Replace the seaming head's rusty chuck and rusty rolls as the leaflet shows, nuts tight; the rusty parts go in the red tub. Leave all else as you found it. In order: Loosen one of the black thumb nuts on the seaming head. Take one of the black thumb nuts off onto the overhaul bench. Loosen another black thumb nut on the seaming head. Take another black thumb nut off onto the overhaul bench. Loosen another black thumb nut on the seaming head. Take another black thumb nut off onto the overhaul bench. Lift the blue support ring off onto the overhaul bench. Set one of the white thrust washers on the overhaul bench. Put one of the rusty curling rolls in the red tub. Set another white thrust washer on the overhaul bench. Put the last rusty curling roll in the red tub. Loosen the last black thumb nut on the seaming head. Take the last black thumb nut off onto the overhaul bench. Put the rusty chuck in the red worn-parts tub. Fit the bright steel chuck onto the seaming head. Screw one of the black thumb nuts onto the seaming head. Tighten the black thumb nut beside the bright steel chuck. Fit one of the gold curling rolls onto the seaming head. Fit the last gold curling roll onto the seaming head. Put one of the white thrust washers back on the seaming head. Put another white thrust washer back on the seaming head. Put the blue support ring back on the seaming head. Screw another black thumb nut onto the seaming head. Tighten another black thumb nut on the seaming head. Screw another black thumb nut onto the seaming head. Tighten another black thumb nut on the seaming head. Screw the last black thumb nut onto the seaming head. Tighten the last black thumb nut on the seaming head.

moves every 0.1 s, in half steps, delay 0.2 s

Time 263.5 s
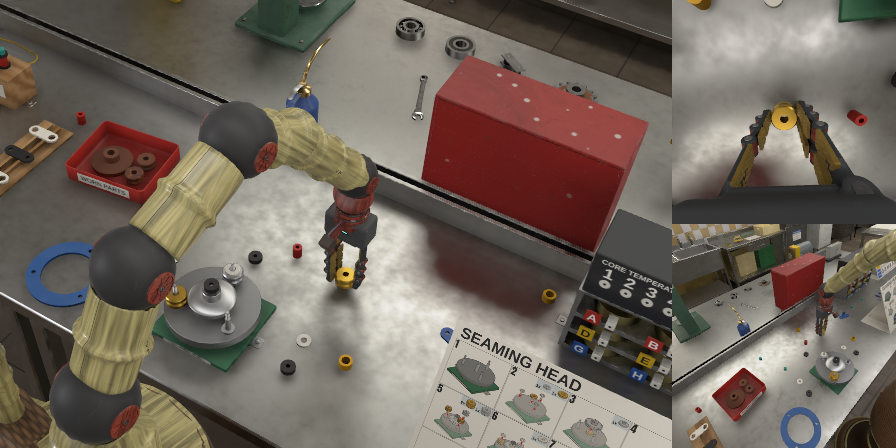C547 R526850546500600500419500558040e476711484

R492384493498570499500
R470402477499576502500
R446424462499582502500
R421456443499580502500
R409478436500574500500
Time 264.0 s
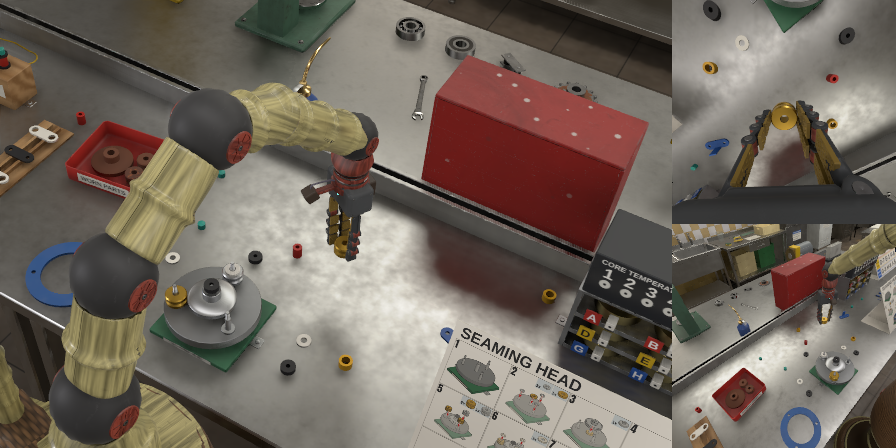C547 R522827543500600501460500592040e469700476

R404494432499568502500
R407494435499568502500
R407496435499568504500
R405496435499568502500
R404496432499568502500
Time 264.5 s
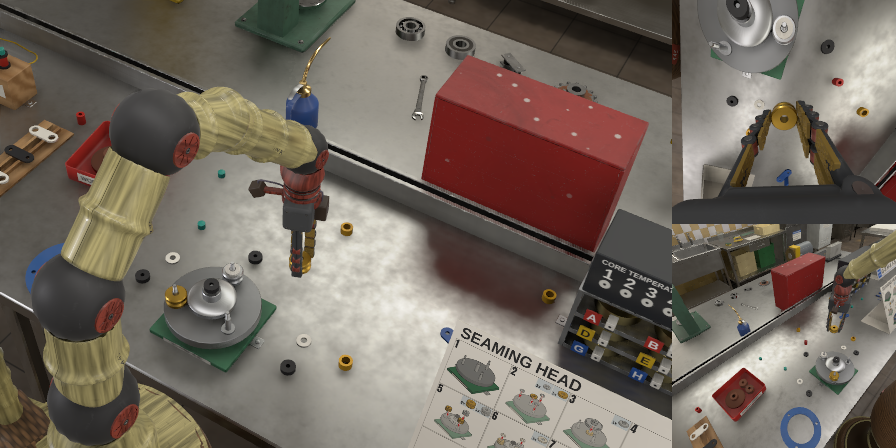C547 R498824526501600501528499596040e452688458

R406494433499566502500
R407494435499566502500
R414498440499562504500
R437508454499552502500
R462518470499540502500
